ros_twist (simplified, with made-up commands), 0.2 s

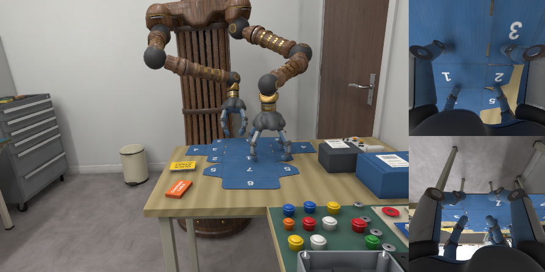R 496 186 41, 46 -2 -89, 66 68 32, 76, tips 0 -48 179, 47 0 179, 0 47 179, -48 0 179. L 735 324 20, 0 -1 -100, -68 73 -1, 144, tips 0 82 178, 82 0 178, 1 -82 179, -80 1 178. Base. Camera 1779 182 440, -95 -11 -31, -9 99 -8

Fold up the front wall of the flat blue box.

right_twist: {linear: {x: -0.031, y: 0.001, z: -0.005}, angular: {x: 0.01, y: -0.01, z: 0.00}}
right_gripper: {position: 0.076}
right_thumb: {thumb_x: 0.000, thumb_y: 0.000, thumb_z: 0.000}
right_index: {index_x: 0.000, index_y: 0.000, index_z: 0.000}
right_middle: {middle_x: 0.000, middle_y: 0.000, middle_z: 0.000}
right_ring: {ring_x: 0.000, ring_y: 0.000, ring_z: 0.000}
left_twist: {linear: {x: 0.000, y: 0.000, z: 0.000}, angular: {x: 0.00, y: 0.00, z: 0.00}}
left_gripper: {position: 0.145}
left_thumb: {thumb_x: 0.000, thumb_y: 0.000, thumb_z: 0.000}
left_index: {index_x: 0.000, index_y: 0.000, index_z: 0.000}
left_middle: {middle_x: 0.000, middle_y: 0.000, middle_z: 0.000}
left_ring: {ring_x: 0.000, ring_y: 0.000, ring_z: 0.000}
cmd_vel: {linear: {x: 0.000, y: 0.000}, angular: {z: 0.00}}
